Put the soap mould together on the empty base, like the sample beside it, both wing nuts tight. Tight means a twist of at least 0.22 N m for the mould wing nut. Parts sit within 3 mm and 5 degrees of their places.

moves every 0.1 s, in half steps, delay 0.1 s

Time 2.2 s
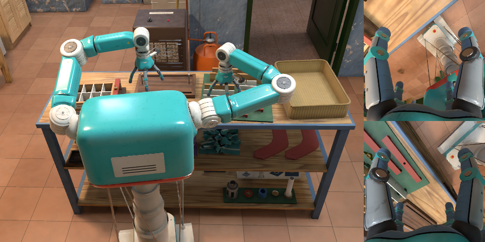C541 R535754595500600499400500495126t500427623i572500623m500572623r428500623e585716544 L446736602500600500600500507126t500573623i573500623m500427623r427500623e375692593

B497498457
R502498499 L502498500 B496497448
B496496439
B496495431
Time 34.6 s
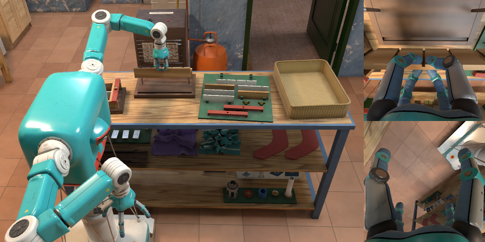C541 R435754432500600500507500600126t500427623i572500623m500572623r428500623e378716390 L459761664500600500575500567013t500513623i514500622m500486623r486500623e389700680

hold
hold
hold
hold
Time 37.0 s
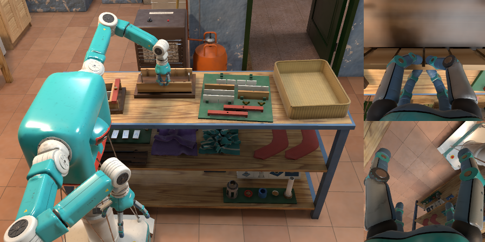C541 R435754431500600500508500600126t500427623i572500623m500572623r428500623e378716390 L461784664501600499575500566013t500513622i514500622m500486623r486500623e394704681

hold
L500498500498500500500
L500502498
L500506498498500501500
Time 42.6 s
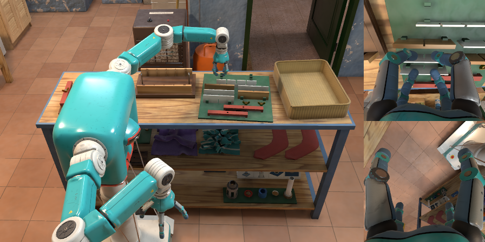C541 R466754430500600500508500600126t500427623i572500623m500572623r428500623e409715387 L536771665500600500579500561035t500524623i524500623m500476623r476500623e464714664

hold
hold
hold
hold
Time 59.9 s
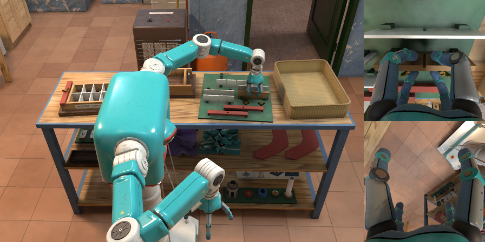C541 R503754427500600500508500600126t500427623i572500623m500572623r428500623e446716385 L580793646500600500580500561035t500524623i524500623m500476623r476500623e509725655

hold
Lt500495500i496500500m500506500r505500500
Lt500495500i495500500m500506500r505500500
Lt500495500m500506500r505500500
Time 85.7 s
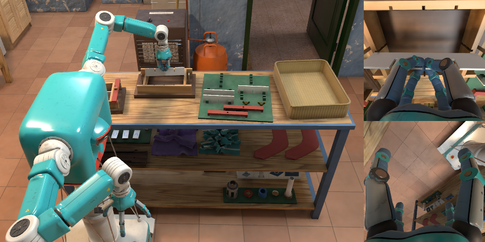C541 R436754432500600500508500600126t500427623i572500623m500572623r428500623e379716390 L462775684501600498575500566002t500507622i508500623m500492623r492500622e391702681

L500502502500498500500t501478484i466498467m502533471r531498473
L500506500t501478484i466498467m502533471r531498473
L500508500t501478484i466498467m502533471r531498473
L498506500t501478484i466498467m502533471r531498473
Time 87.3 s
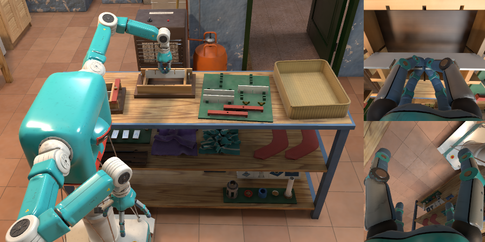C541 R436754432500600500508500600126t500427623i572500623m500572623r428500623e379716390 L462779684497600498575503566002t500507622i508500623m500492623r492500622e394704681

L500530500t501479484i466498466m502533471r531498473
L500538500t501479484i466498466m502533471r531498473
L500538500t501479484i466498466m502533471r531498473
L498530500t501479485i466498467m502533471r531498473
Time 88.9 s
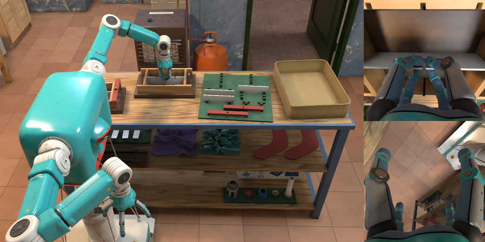C541 R436754432500600500508500600126t500427623i572500623m500572623r428500623e379716390 L462790684498600498575503566008t500511623i511500623m500489623r489500622e397707682

Lm500489500r489500500
L500498500t500505500i506500500m500495500r495500500
Lr499500501
L500488500i500500501
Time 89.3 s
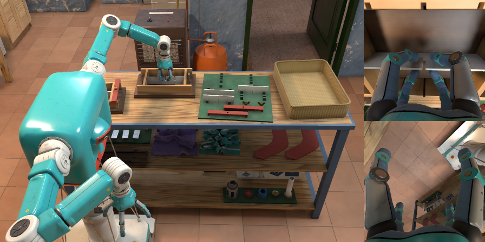C541 R436754432500600500508500600126t500427623i572500623m500572623r428500623e379716390 L462790684497600498575503566031t500522623i522500623m500478623r478500622e397707682

L500472500
L500448500i499500500
L505424497
L519422488
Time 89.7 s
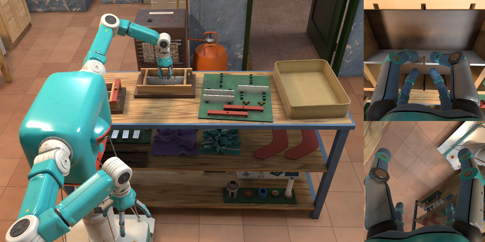C541 R436754432500600500508500600126t500427623i572500623m500572623r428500623e379716390 L462782684497600498575503566031t500522623i522500623m500478623r478500623e395704681

L542438473500502500500
L563462462500504500500
L579484453500504498500
L587496449500504498500
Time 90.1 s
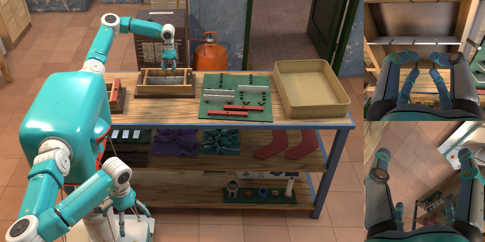C541 R436754432500600500508500600126t500427623i572500623m500572623r428500623e379716390 L471771679498600498576503565031t500522623i522500623m500478623r478500623e400706681

L587498447502504499500e586526476
R500498500 L587498445502504499500
L587498445500504498500
L587500447500504498500
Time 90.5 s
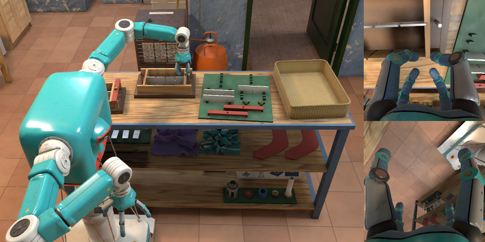C541 R436754432500600500508500600126t500427623i572500623m500572623r428500623e379716390 L492771666498600499578502562031t500522623i522500623m500478623r478500623e423714674

L585500449
L570498457500502498500
L549498469500502498500
L527498482
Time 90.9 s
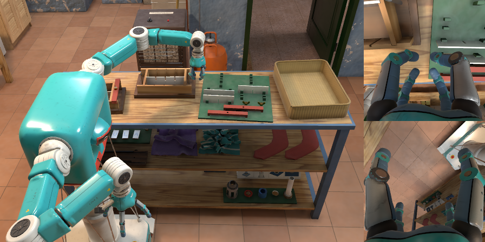C541 R436754432500600500508500600126t500427623i572500623m500572623r428500623e379716390 L509771655499600500579501561031t500522623i522500623m500478623r478500623e438718663

L510498494
hold
hold
B501500501
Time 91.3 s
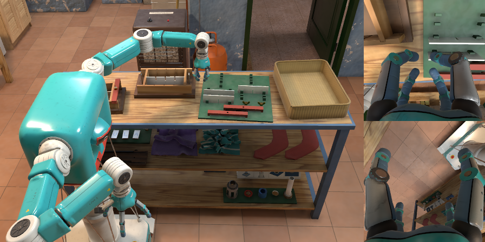C541 R436754432500600500508500600126t500427623i572500623m500572623r428500623e379716390 L511771654499600500580501561031t500522623i522500623m500478623r478500623e439718662

L500498500500502500500 B509500501
R498498500 B524500501
B538500500
B547500500
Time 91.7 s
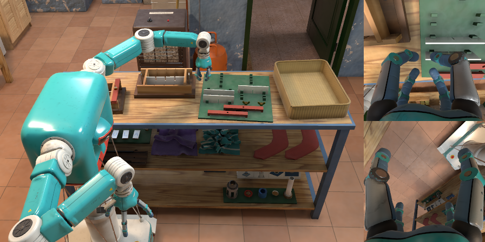C541 R440753432500600500508500600126t500427623i572500623m500572623r428500623e384716390 L515771654500600500580500560031t500522623i522500623m500478623r478500623e444718661

B550500500
B547500500
B537500500
B522500500
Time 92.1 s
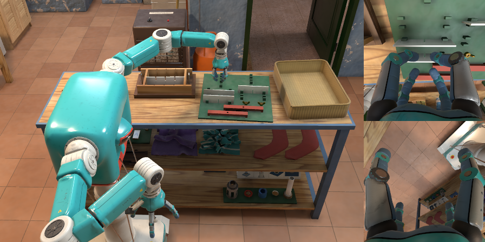C541 R462754430499600500508500600126t500427623i572500623m500572623r428500623e404716388 L537772652499600500580501560031t500522623i522500623m500478623r478500623e465718660

hold
hold
hold
L502500499
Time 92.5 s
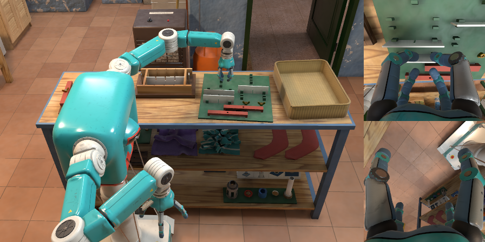C541 R466754430500600500508500600126t500427623i572500623m500572623r428500623e410716388 L542771652500600500580500560031t500522623i522500623m500478623r478500623e470718660

R502498500
hold
hold
hold
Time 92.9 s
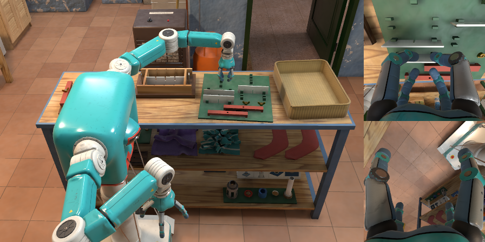C541 R467754430500600500508500600126t500427623i572500623m500572623r428500623e410716388 L542771652500600500580500560031t500522623i522500623m500478623r478500623e470718659

hold
L498512501t500499500i497500499m500502499r503500499
L496532501t500495498i491500497m500508497r509500496
L496556501t500499500i497500499m500502499r503500499
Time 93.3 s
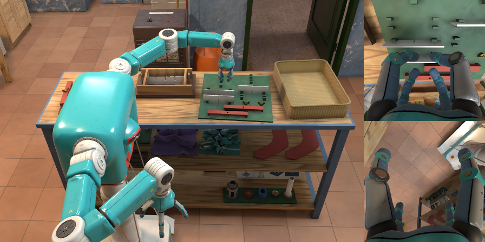C541 R467754430500600500508500600126t500427623i572500623m500572623r428500623e410716388 L542772652500600500580500560030t500522623i521500623m500478623r479500623e470718660

L496570501t500495498i493500497m500507497r508500497
L496566501t500501501i501500501m500498501r498500501
L496554501i505500502m500497502r495500502
L498540500
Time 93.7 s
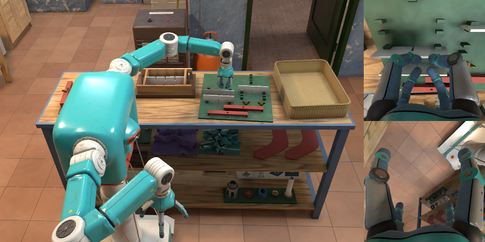C541 R467754430500600500508500600126t500427623i572500623m500572623r428500623e410716388 L542786652499600500580501560021t500518621i515500621m500484620r485500621e470724660

L498528500
L500512500
hold
hold
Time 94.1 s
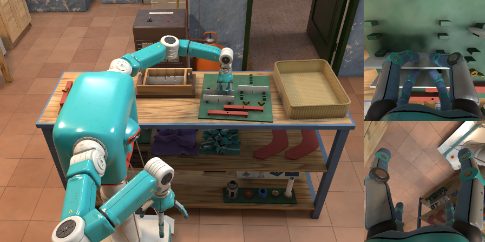C541 R467754430500600500508500600126t500427623i572500623m500572623r428500623e410716388 L542793652499600500580501560027t500520623i521500623m500480623r479500623e470728660

Lt500497500i496500500m500503500r504500500
Lt500496500i495500500m500504500r505500500
Lm500504500
Lt500496500i495500500m500504500r505500500
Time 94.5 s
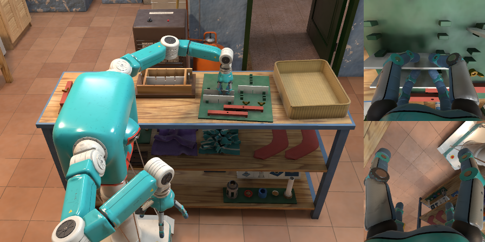C541 R467754430500600500508500600126t500427623i572500623m500572623r428500623e410716388 L542793652500600500580501560021t500517623i518500623m500482623r482500623e470728660

Lt500496500i495500500m500504500r505500500
Lt500496500i495500500m500505500r505500500
Lt500496500i495500500m500505500r505500500
Lt500496500i495500500m500505500r505500500
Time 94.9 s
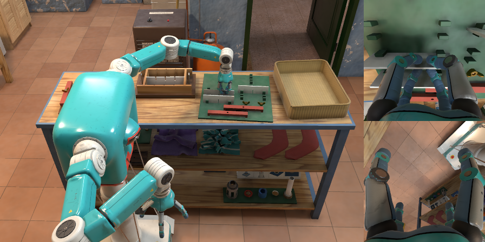C541 R467754430500600500508500600126t500427623i572500623m500572623r428500623e410716388 L542793652500600500580501560014t500513623i513500623m500486623r487500623e470728660

Lt500496501i495500500m500505500r505500500
Lt500500499i498500499m500501499r502500499
Lt500491494i484500490m500515491r516500490
Lt500482487i472500479m500527480r528500479
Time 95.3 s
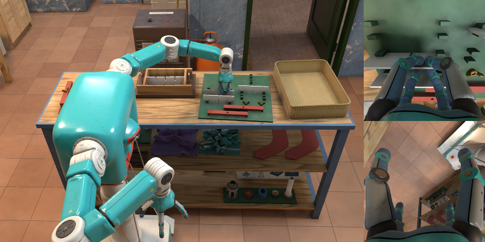C541 R467754430500600500508500600126t500427623i572500623m500572623r428500623e410716388 L542793652500600500580500560008t500511624i510500624m500489624r490500624e470727660

L498496500t500477482i466500470m500533471r534500470
L498482500t500478484m500531473r532500472
L498468500t500479485
L500456500t500480485
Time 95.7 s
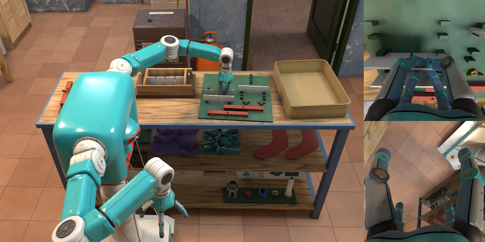C541 R467754430500600500508500600126t500427623i572500623m500572623r428500623e410716388 L542792652499600500580501560003t500508621i508500622m500492622r492500622e470727660

L500446502
L498424501
L491408502500504500500
L475408508500520500500
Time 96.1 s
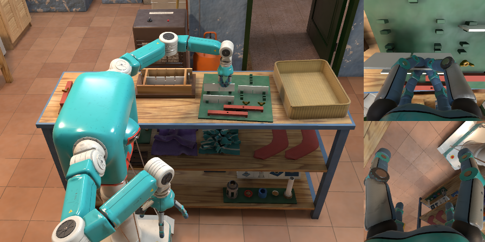C541 R467754430500600500508500600126t500427623i572500623m500572623r428500623e410716388 L542780652500600500580500560003t500508621i508500622m500492622r492500622e469722661

L456420520500536500500
L440450528500550500500
L428476534500562500500
L424492535500566500500
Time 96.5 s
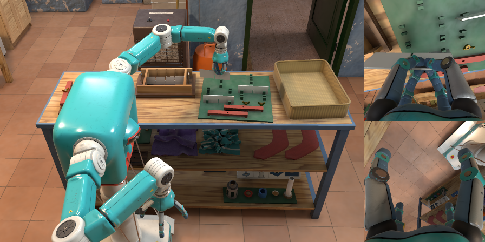C541 R467754430500600500508500600126t500427623i572500623m500572623r428500623e410716388 L533764656500600500592500539003t500508621i508500622m500492622r492500622e461714667

L424496535500564500500
L424496535500564500500
L421496536500566502500
L422498534500566502500
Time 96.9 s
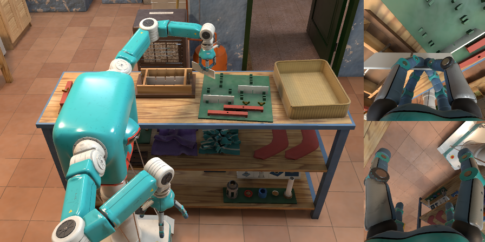C541 R467754430500600500508500600126t500427623i572500623m500572623r428500623e410716388 L515764665501600501599500485003t500508621i508500622m500492622r492500622e440708677

L424498535500566500500
L426496533500564500500
L430496532500560502500
L447498524500548502500
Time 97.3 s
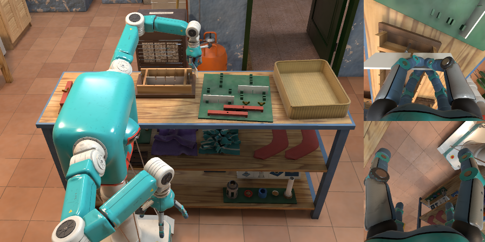C541 R467754430500600500508500600126t500427623i572500623m500572623r428500623e410716388 L500764672501600501583500445003t500508621i508500622m500492622r492500622e428703679

L465498516498532500500
L484498508500516500500
L495498503
hold
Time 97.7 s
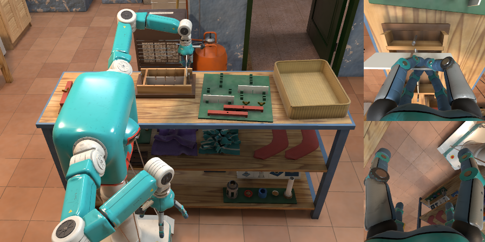C541 R467754430500600500508500600126t500427623i572500623m500572623r428500623e410716388 L492764676501600500567500425003t500508621i508500622m500492622r492500622e420699678

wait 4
Lt500481486m500531472
hold
hold
B496500500
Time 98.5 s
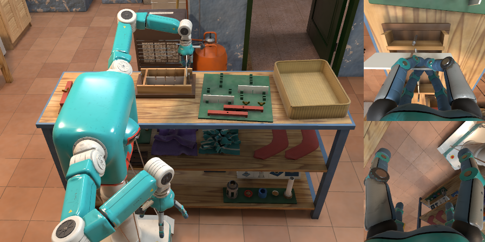C541 R467754430500600500508500600126t500427623i572500623m500572623r428500623e410716388 L492764676501600500566500425003t500508621i508500622m500492622r492500622e420699678

B484500500
B470500500
B462500500
B464500499
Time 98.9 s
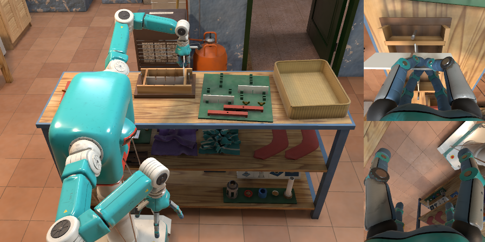C541 R461754430499600500508500600126t500427623i572500623m500572623r428500623e403716388 L486764676500600500566500425003t500508621i508500622m500492622r492500622e413699679

B475500499
hold
hold
hold
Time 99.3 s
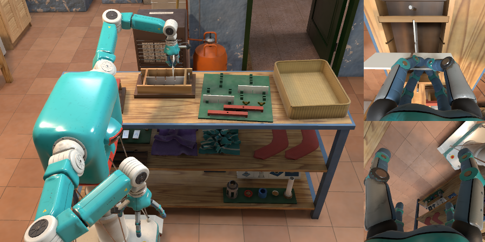C541 R449754431500600500508500600126t500427623i572500623m500572623r428500623e392716389 L474764677501600500566500425003t500508621i508500622m500492622r492500622e402699680

L498496500
hold
hold
hold
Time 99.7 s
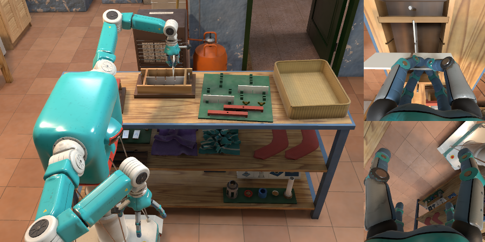C541 R449754431500600500508500600126t500427623i572500623m500572623r428500623e392716389 L474764677501600500566500425003t500508621i508500622m500492622r492500622e402700680

hold
hold
L500510498504502501500 B500500500
L502524499505502503500
